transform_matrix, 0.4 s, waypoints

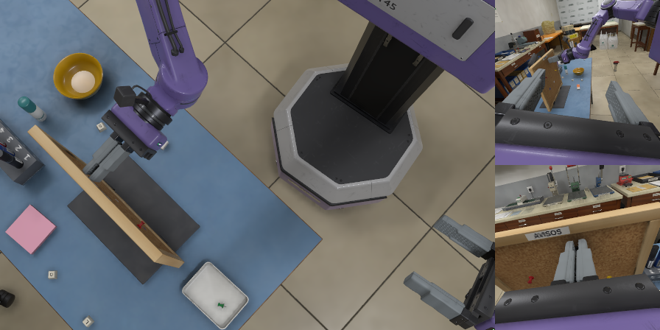R 639 -289 1048, 98 -13 -17, -13 -99 0, 6. L 453 200 1176, 1 -100 -7, -95 1 -32, 94. Camera 639 18 1871, -19 -13 -97, -59 80 1
right matrix: 0.172 -0.133 0.976 0.639 -0.022 -0.991 -0.131 -0.289 0.985 0.001 -0.173 1.048; gripper: 0.006
left matrix: -0.323 -0.946 0.011 0.453 -0.070 0.012 -0.997 0.200 0.944 -0.323 -0.070 1.176; gripper: 0.094

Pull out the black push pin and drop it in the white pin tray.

right matrix: 0.174 -0.131 0.976 0.595 -0.022 -0.991 -0.129 -0.284 0.984 0.001 -0.175 1.048; gripper: 0.000
left matrix: -0.324 -0.946 0.011 0.452 -0.070 0.012 -0.997 0.200 0.944 -0.324 -0.070 1.177
